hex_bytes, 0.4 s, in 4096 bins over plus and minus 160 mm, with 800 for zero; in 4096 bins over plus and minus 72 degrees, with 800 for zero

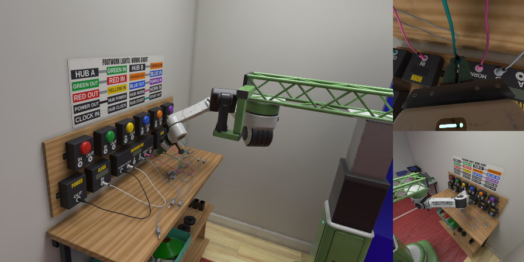R -160 635 1409, -47 74 48, -34 35 -87, 11. Base. Camera 753, 3 33 94, 100 -9 0

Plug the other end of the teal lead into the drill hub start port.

77981E8CB7FD7FD7F2FFC800800800
